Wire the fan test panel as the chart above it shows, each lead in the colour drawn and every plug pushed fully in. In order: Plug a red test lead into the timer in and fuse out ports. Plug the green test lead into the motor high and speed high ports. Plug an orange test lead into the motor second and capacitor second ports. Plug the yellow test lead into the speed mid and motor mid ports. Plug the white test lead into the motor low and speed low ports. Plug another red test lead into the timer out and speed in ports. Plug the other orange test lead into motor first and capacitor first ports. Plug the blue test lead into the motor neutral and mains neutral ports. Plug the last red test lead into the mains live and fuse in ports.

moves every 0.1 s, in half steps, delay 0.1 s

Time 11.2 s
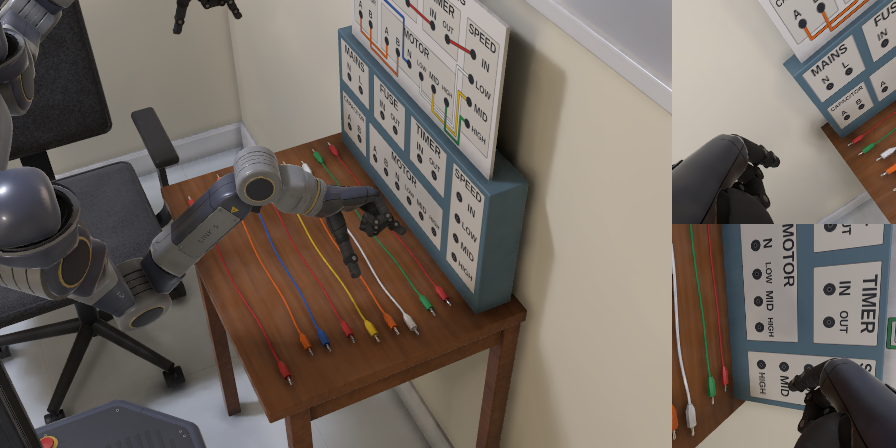C543 R511741491553572455565500576072t515488623i515606624m506543574r490540567l479539560e414754482 L437706609500600500408500460072t515512623i515394624m506456574r490460566l479461560e353702613

Re526512465
hold
hold
R498498499500500500500
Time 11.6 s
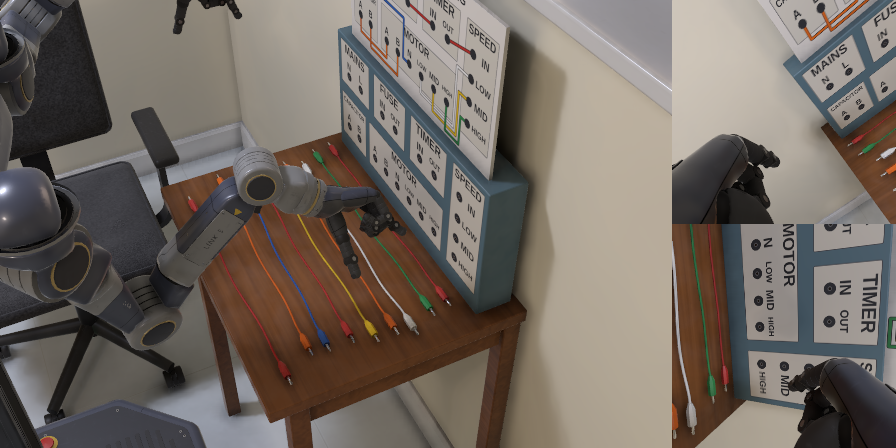C543 R511742491553572455565500576072t515488623i515606624m506543574r490540567l479539560e419757475 L437706609500600500408500460072t515512623i515394624m506456574r490460566l479461560e353702613

hold
hold
R503504499t500507502i500493502 L511512490508504501500t500493502i500507502
R506508501t500512501i500489501 L525528482516508503500t500488501i500511501
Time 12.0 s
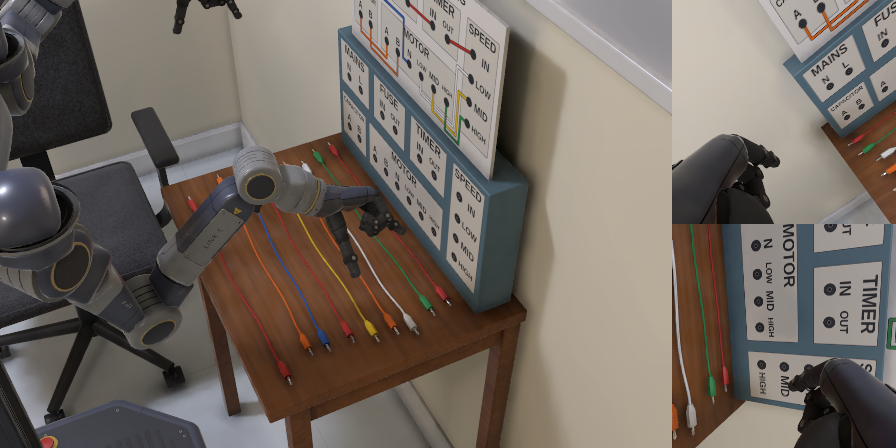C543 R511742491553572455565500576070t515489623i515604624m506543574r490540567l479539560e419757475 L438707609500600502408500461070t515511623i515396624m506456574r490460566l479461560e353702613

R511510500t500511501i500488501 L536538478522510505500t500489501i500512501
R513512501t500511500i500488500 L541544476524512504500t500489500i500512500
R514512504t500510500i500488500 L542546474526512505500t500490500i500512500
R512512503t500511500i500488500 L540546474526512505500t500489500i500512500e530500500
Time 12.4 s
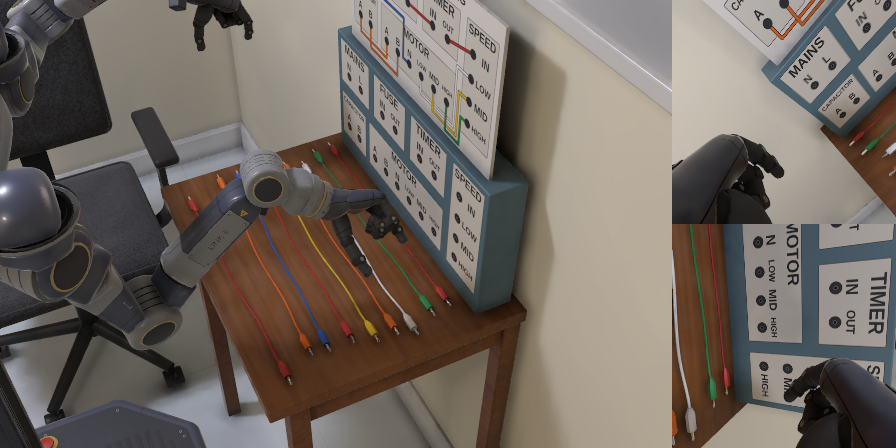C543 R514744492553572455565500576046t515504625i515587626m506543574r490540567l479539560e419757475 L447717605496598520405503469046t515496625i515413626m506456574r490460566l479461560e360703613

R512512503t500511500i500488500 L542546474526514505500t500489500i500512500e535498500
R512512503t500510500i500488500 L542548474526514505500t500490500i500512500e538502499
R512512503t500510500i500488500 L541548476526512505500t500490500i500512500
R512512503t500509500i500493500 L541546476526512505500t500491500i500507500
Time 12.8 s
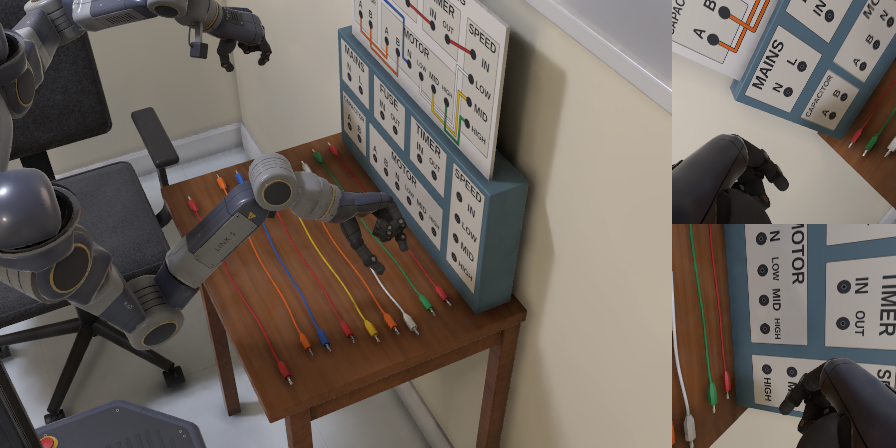C543 R517747494553572455565500576026t515517625i516572626m506543574r490540567l479539560e420757475 L456727601495592539402503480026t515483625i516428626m506456574r490460566l479461560e368703613

R512514503t500509500i500495500 L540548474526514505500t500491500i500505500
R511512505t500502499i500495499 L540548474526514505500t500498499i500505499l500499499
R511512505t501514496i502482495m500500498r500501498l500500498 L541548476524512504500t501486496i502518495m500500498r500499498l500499498
R514514504t500503500i500499500m500501500r500500499l500499500 L541550476524512504500t500497500i500501500m501500500r500499500l500500499e549504487
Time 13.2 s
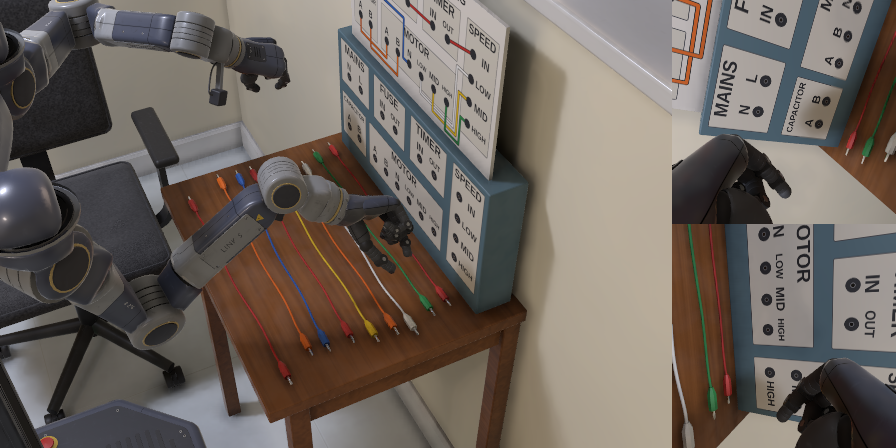C543 R520750495553572455565500576012t515526624i516562624m506543574r490540566l479539559e420757475 L466738596496582557401502490012t515474624i516438624m506456574r490460566l478461559e378705611

R517516505t501514497i501490497m500500499r500500498l500500499 L543552481523512503500t501486497i501510497m500500499r500500499l501500499e548504484
R519520506t499496501i498508502m500500501r500500501l500500501 L544550489520510504500t499504501i498492502m500500501r500500501l501500501
R519520506t500504499i500497499r500501500 L538546497514506502500t500496499i500503499m499500500l501500500
R520520509t499494502i499508502r500500501 L533538504506504501500t499506502i499492502m500500501r500500501l500500501
